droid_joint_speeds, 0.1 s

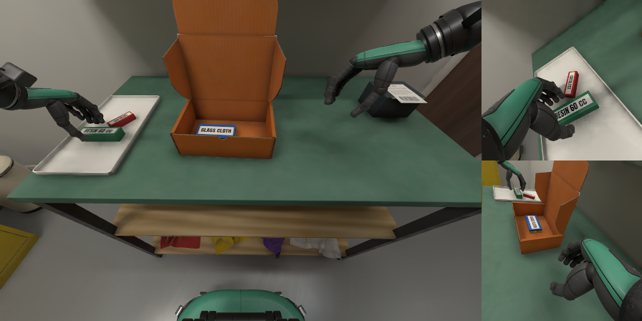R joints 87 66 -49 96 113 -78 -9, 542 -228 950, -20 30 -93, 71 70 7, 45, tips 15 17 124, 21 77 125, 4 76 125, -12 77 122, -28 80 109. L joints -26 94 46 103 88 -54 20, 571 415 863, 3 -11 -99, -100 0 -3, 56, tips 15 -11 124, 21 -82 126, 4 -82 125, -13 -81 122, -27 -83 110. Torso joints 121. Base. Head 0 33. Camera 216 0 1146, 64 0 -77, 0 -100 0

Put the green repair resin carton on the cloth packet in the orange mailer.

[0.00, 0.00, 0.00, 0.00, 0.00, 0.00, 0.00, 0.53, 0.000, 0.000, 0.000, 0.000, 0.000, 0.000, 0.000, 0.000, 0.000, 0.000, 0.000, 0.000, 0.000, 0.000, 0.000, -0.07, -0.01, -0.09, 0.01, -0.06, 0.15, 0.02, 0.44, 0.000, 0.022, 0.000, 0.000, 0.022, 0.000, 0.000, 0.031, 0.000, 0.000, 0.000, 0.000, -0.002, -0.027, -0.006, 0.000, 0.000, 0.000, 0.00, 0.00, 0.00]
